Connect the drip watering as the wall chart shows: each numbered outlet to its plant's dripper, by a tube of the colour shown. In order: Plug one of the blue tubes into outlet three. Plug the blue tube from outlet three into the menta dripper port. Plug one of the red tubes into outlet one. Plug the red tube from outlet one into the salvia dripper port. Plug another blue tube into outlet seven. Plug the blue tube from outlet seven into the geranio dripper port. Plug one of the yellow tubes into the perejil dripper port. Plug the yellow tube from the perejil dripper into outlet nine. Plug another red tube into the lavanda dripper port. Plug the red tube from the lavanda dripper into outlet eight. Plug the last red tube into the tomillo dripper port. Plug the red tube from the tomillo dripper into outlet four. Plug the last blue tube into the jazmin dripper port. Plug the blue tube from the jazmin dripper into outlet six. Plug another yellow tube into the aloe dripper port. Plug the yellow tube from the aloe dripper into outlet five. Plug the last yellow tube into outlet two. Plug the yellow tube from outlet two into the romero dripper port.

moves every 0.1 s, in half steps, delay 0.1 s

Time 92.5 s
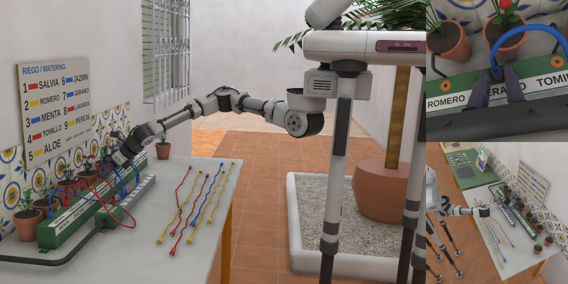C514 R396628632430571512517500599023e513558664

hold
R519480497
R538460496500498500500
R544452497499494496500
R540454499498490489503
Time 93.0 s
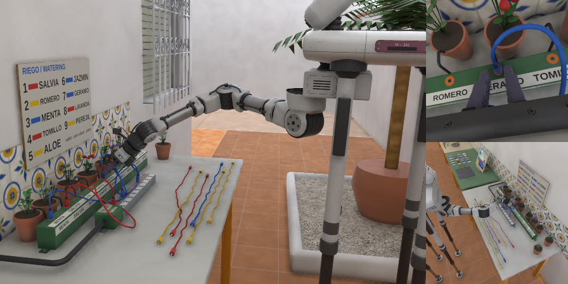C514 R403621631431571511515500599023e518553668

R534456504498484482500
R531456511499480477500
R532456515499476474500e523462506
R537462523500474471500
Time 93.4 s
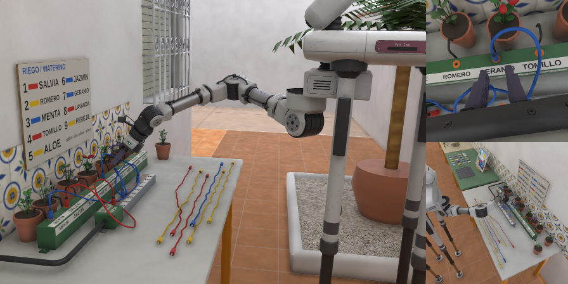C514 R409613633440580502503499600026e524544670

R542466530500474471500
R548470535501474473500
R553476539503472472500
R557480546506472472500e519494511
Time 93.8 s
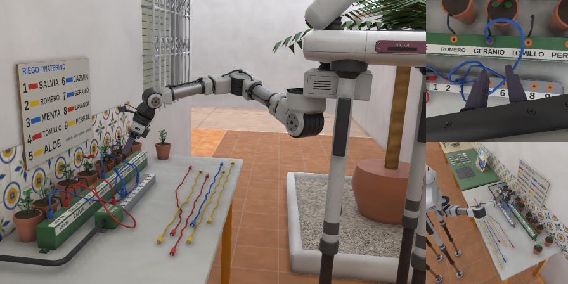C514 R419605639458590493483499599026e529543673

R560484551506474472500e518490509
R563488554508476473500e517490508
R565494558511474473500e517492508
R567498561511474473500e520492508
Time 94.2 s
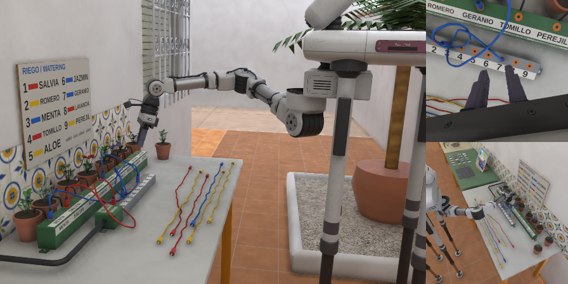C514 R432602650478597492464499593026e534540676

R567500564512474475500e520490508
R569506567514474474500e519490507
R569510564515474476500e520492508
R569514564516476477500e522506514
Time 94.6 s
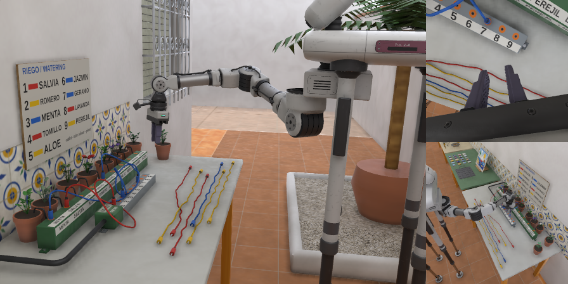C514 R447603664497600499445500584026e538538678

R567518564516474477500e524516518
R565522565517474479500
R563524562520474479500
R562528560520474479500
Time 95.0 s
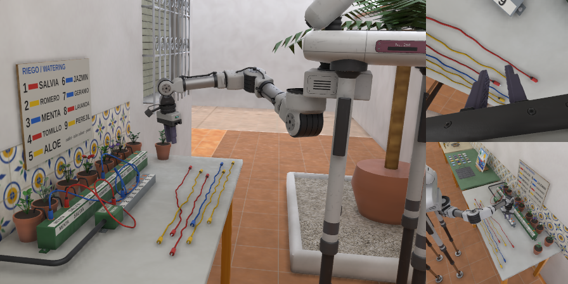C514 R463608680513598515428499570026e544540681

R559532557521474481500e523492506
R556536554522474483500e522490504
R551540550523474484500e521494506
R547544545522474486500e516498506
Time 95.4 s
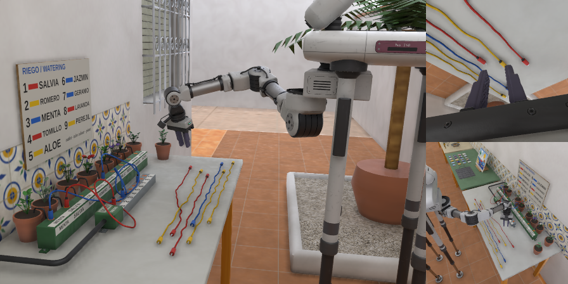C514 R475616691521592534416499554026e549539683

R541548540523474487500e513510508
R535552534524474486500e512532514
R529556529524474489500e506534513
R521558524525474491500
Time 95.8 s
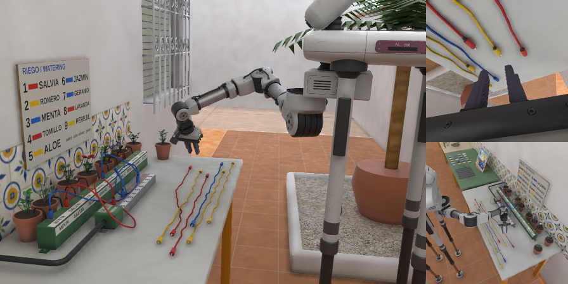C514 R483627699521582553407500537026e552544685

R517560518526474492500
R512560511524476493500
R506538506514486496500
R501512502506494498500
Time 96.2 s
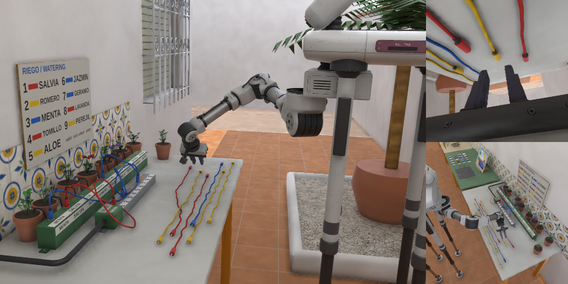C514 R485638702515572568402500522026e549548685

hold
hold
hold
hold
hold
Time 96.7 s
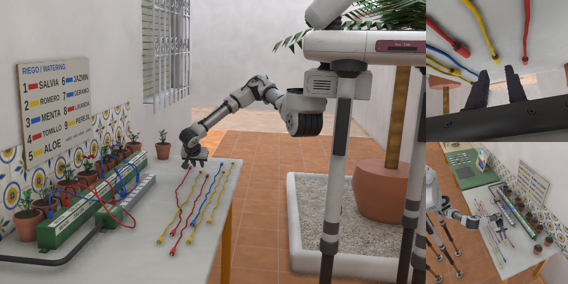C514 R485638702514570569402500521026e549548685

R499500503
hold
hold
hold
R506514520
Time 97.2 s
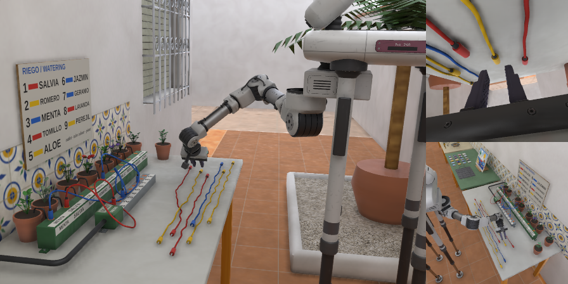C514 R485639703514571569402500520026e549548685

R511530541500498500500
R512536543
R508532531500498500500
R503528519e501510502
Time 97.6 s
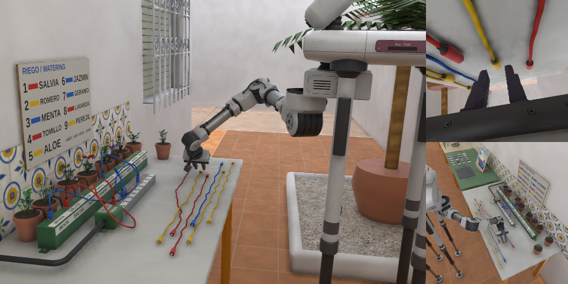C514 R487646711514570570402500520026e552552687

R503526512
R501516504
hold
hold
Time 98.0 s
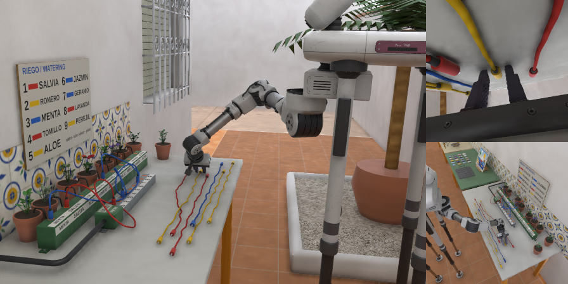C514 R488648712514570570402500519025e551554687

R500502500500500500474
hold
hold
hold
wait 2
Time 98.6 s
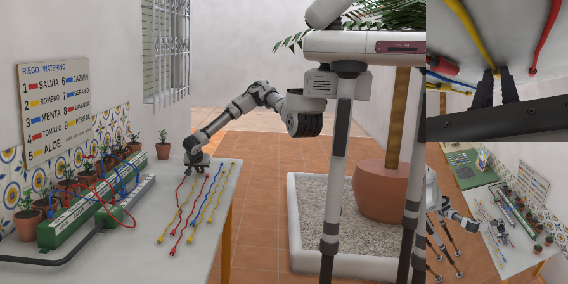C514 R487648712513570570402499519012e551554687

hold
hold
R497480499494504502500
R491460497489508502500
R482448495483516504500
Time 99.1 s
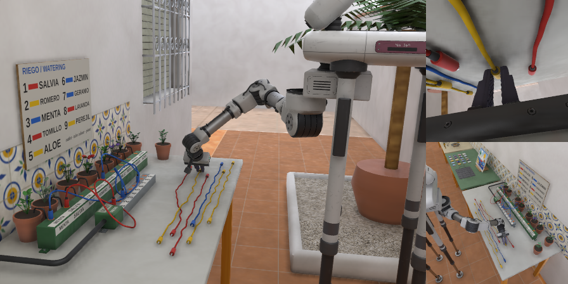C514 R487644712515573567402499522012e552552687

R477448491477522506500
R469450487476524507500
R464454486475524509500
R459456482476526511500e484494494
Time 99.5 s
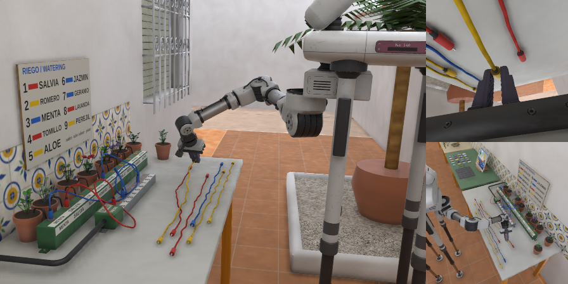C514 R479632709521586547409500541012e552550687

R456456481476526511500e481498493
R452458479477524513500e478500493
R451462477478524514500
R447464475479526516500
